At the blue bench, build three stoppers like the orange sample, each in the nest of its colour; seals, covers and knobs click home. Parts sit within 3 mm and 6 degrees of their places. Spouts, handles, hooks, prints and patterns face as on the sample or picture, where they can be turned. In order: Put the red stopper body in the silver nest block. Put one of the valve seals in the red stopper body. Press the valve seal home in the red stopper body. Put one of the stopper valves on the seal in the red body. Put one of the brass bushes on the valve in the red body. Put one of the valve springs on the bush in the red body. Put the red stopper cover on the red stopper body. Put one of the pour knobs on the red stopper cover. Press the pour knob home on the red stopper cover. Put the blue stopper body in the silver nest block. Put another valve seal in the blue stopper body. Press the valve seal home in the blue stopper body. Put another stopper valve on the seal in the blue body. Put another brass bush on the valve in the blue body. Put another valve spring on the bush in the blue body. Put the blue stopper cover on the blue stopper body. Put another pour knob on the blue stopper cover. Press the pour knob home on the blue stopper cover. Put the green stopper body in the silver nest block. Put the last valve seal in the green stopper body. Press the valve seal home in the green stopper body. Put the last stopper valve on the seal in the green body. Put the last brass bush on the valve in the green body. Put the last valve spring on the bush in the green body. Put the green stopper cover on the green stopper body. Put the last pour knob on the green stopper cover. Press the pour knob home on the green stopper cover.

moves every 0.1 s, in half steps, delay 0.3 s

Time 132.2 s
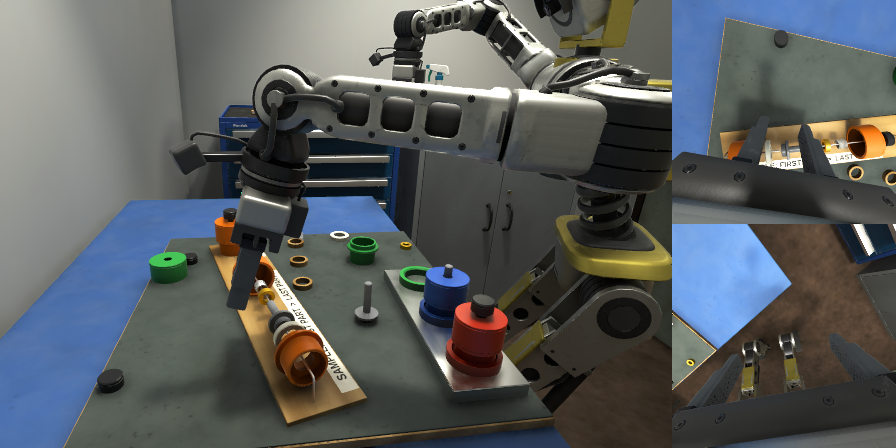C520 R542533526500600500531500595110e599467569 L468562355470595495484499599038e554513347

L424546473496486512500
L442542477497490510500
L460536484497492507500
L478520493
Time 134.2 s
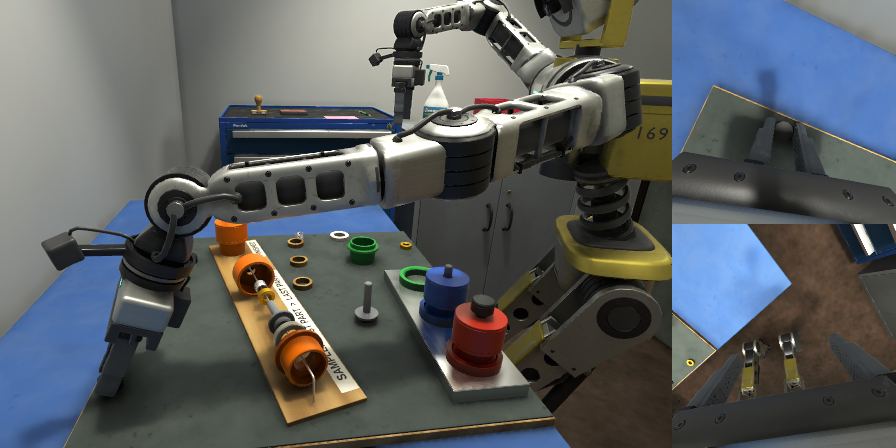C520 R542533526500600500531500595110e599467569 L440581345459590485466500594024e532522370

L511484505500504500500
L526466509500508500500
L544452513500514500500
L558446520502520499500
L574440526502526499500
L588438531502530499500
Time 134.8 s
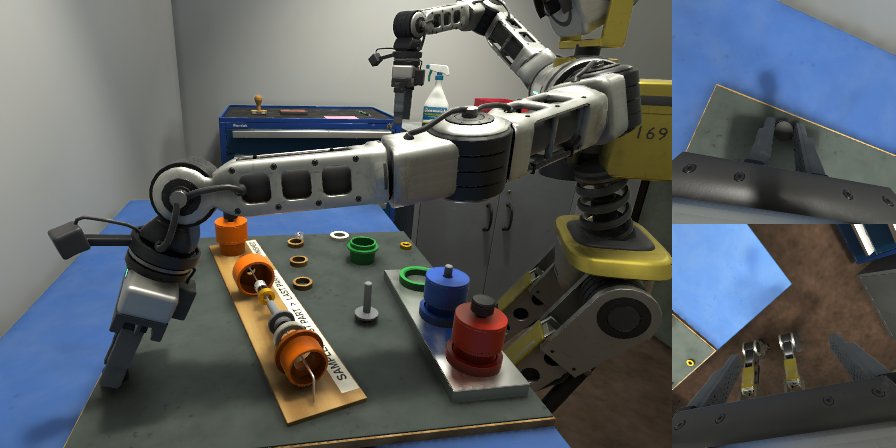C520 R542533526500600500531500595110e599467569 L444576346458590487470500595024e540520359

L595440534502534499500
L596444535502536499500
L597450534502536499500
L599456536502536499500
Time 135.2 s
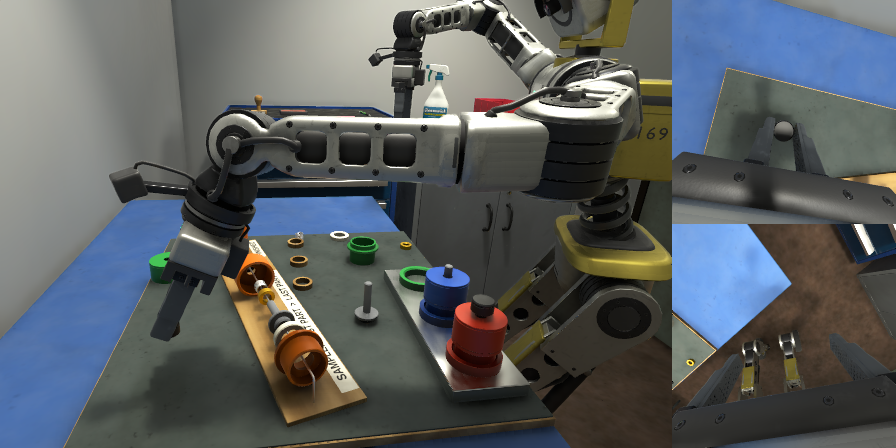C520 R542533526500600500531500595110e599467569 L460564352456590495489500599024e558513344

L599466536500536500500
L597476534500534500500e582480481
L599488533500534497500
L600496535502536499500
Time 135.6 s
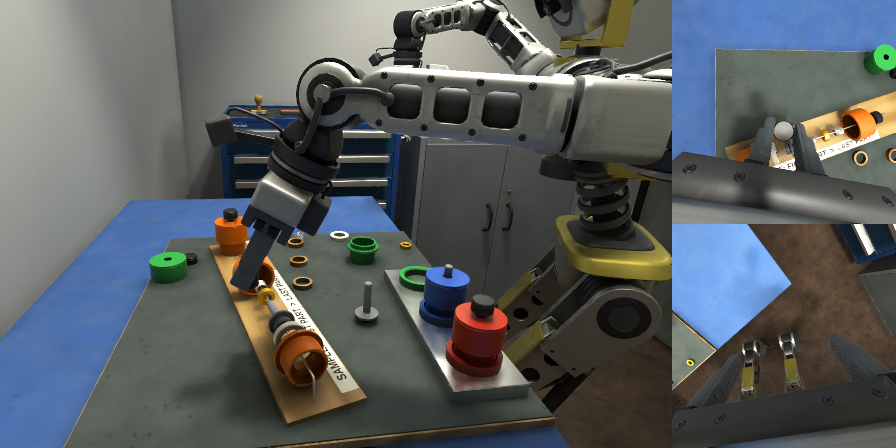C520 R542533526500600500531500595110e599467569 L481553359456590506515500599024e577506337

L600502535502536499500
L597506534502536499500
L597510534502536499500
L597514534502536499500e581500511
